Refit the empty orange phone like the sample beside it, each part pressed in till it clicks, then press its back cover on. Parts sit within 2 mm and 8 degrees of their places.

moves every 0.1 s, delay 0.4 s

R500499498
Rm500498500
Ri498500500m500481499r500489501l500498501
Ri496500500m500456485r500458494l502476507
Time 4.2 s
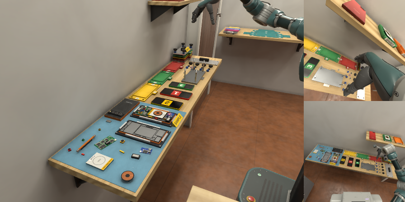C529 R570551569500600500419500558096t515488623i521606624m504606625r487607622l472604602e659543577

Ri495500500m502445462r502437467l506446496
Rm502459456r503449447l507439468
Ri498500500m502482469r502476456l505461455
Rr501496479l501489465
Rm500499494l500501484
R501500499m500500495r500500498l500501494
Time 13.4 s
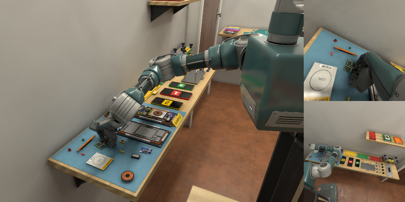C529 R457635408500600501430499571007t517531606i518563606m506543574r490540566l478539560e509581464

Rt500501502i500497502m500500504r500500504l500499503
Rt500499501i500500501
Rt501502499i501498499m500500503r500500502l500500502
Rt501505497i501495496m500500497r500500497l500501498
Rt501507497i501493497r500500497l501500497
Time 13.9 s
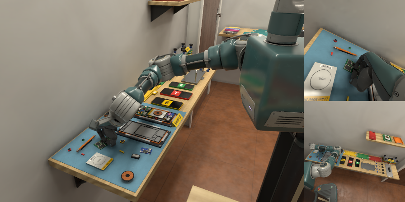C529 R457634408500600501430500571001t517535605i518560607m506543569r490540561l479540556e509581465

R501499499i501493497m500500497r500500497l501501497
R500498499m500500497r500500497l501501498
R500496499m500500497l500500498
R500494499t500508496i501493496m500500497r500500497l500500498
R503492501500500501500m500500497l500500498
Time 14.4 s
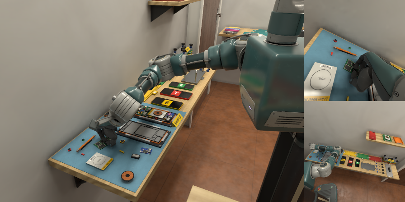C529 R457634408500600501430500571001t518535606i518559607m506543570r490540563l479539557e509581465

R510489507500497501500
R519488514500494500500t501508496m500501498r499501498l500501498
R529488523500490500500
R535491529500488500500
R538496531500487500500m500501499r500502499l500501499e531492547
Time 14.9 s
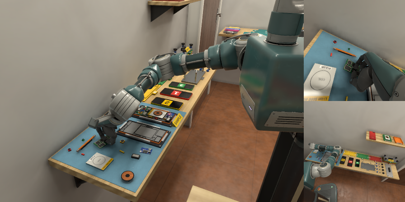C529 R457632408500600501430500571001t517535606i518559608m506543566r491540559l479540553e509580465

R536501528500487499500e532491542
R529502522500490499500
R521502515500493500500
R511501507
hold
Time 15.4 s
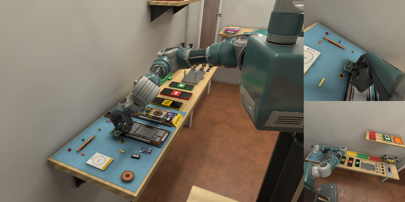C529 R472628420499600500418499558002t517535606i518559608m506544564r490541557l478541551e520577484

R500499499501500499500
hold
hold
R502504500
R502507501500501500500
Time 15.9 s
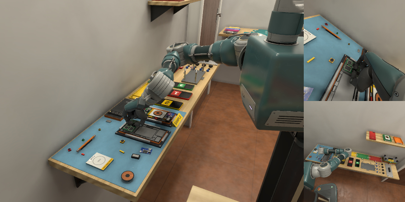C529 R481628427499600500412500548002t517535606i518559608m506545563r490543556l478542551e529575494

R502508500
R501506499
R501504499
hold
hold
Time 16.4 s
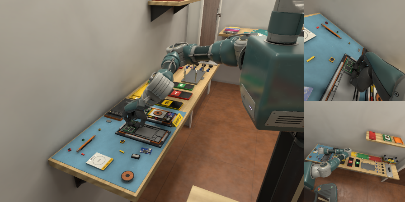C529 R481629427500600500412500548002t517535606i518559608m506545563r490543556l478542551e529576494

R501501499t501504498i501496498
Rt500500501i500499500
R501500499t500499500i500501500
R501499499t500498500i500502500
R501496499
R501493499m500500502r500499501l500499501
R501494499m500499505r500497503
Rm500500506r500498506l501498505
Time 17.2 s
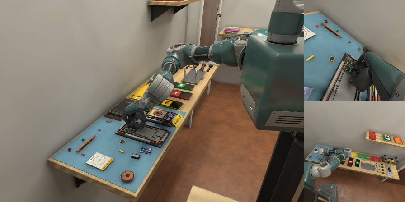C529 R481631428500600500413500549002t518535606i518559608m506545563r490543556l478542551e529577493

Rm500500506l501499504
Rm500500505r500500503
Rt500502500i500498500m500499505r500500505l500499505
Rt500504500i500495500
R502500499
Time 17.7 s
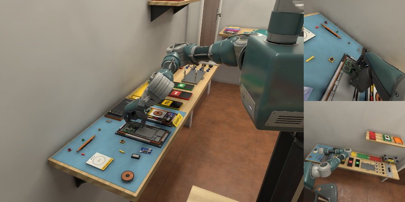C529 R481629428500600500413500549004t517533606i518561607m506544568r490540559l478540553e529576494

Ri500495500
R503500499i501495500
Rt500501501i501495500
R502501499t500502501
R501502502t500503500i500498500
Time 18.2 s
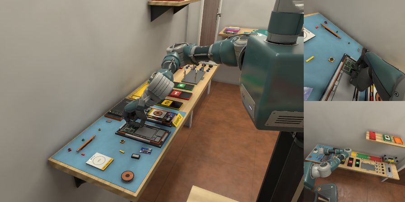C529 R481629428500600500413500549000t518536606i518558608m506543574r490540566l478539559e529576494

R500504503t500504500
R501504500t500502500
R503505495t501506496i501494496m500500499r500500499l501501499
R503513496500500500500t502515489i503485489m500500497r500500497l501501498
R503520499t504523482i505478482l501500497e503506501
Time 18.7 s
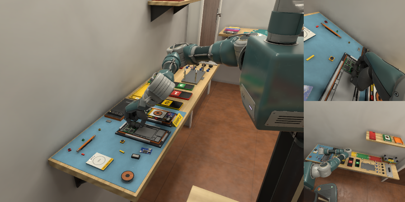C529 R482630428500600500413500549000t518539607i519552608m506544574r490540566l478539560e530576494

R503520500t504524482i505478483m500500497r500500497l500500497
R503519500t504524483i505478484m500500497r500500497
Rt504524484m500500497r500500497l501500498
Rm500500497r500500497l501501498
R503517499t504523484i505478485l500500498
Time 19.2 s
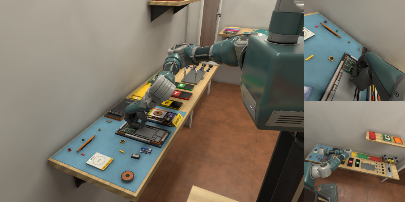C529 R482631428498600500413498549000t518541604i520551605m506544572r490540564l479539558e530577494

R502505499t503517489i503484490m499500500r500501500l500501500
R502494500t501505498i501497499m500500502r500500502l500499503
R501492500t500495502i499507502m500501504r499501505l500499504
R501493499t500494502i499509502m500500506l500500502
Rr500501503l500500502
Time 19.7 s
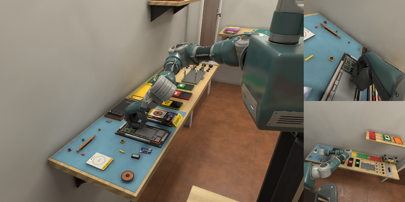C529 R482631428497600499413498549000t518541604i520551605m507544568r490540560l479540555e530577494

Ri499503501r500500502l500500502
R500498498t500498500i499502500
R495494490t500495501i499505500
R489489480
R482486466500501500500t500497500e471497473
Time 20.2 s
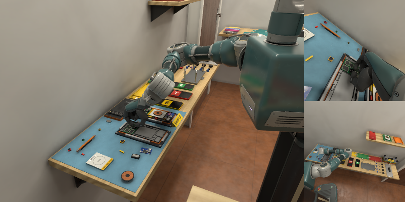C529 R482629428500600500413500549000t518536607i519559608m506544573r490541565l479539558e530576494

R478485459t500499499e466496464
R480489462
R486494473
R493497486500501500500
hold
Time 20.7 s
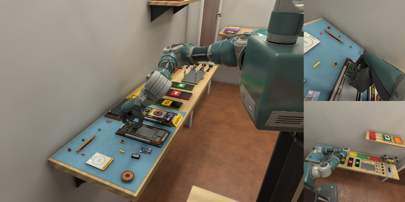C529 R477625421500600500413500550008t518531607i518564608m506544574r490541566l478539559e523576488

hold
hold
hold
hold
R501501499
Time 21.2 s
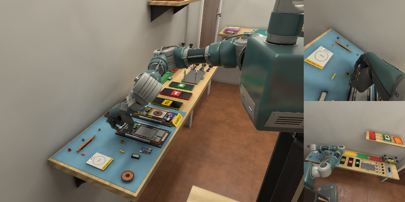C529 R470622409500600500414500551008t518531606i518564608m506544574r490541566l478539559e514575476

hold
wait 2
R500513499500498501500
R500525498500497501500
R501530499
R501526499e503509499
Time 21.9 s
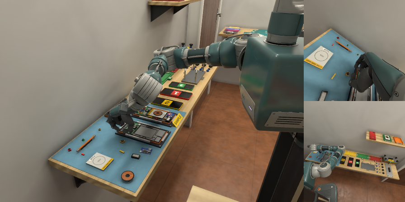C529 R470623409500600500414500551008t518531606i518564608m506544574r490541566l478539559e514575476

R501518499
R501510499
hold
R501502499
hold
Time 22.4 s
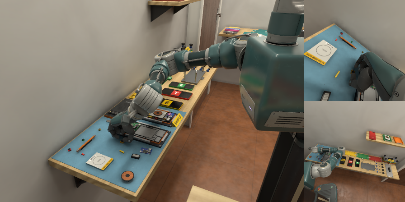C529 R470633409500600500412500548008t518531606i518564608m506544574r490541566l478539559e515580477

hold
R501499499t500505500i500496500
R501497499
Ri500495500
Ri501495500
Rt500498499i500499499
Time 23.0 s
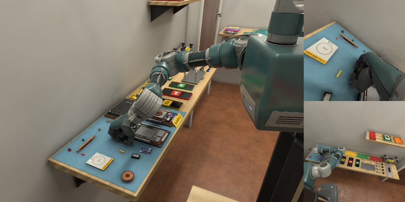C529 R470635409499600500412499548008t518531606i518564607m506544574r490541566l478539559e516581476

R501499499t500501498i500498498m500500498r500500498l501500499
R501498499m500500497r500500497l501500497
R501497499t500503499i500497499m500500497
R501494499t501503499m500500497r500500497l500500497
R501491501t501504499i501496499m500500497r500500497l500500498
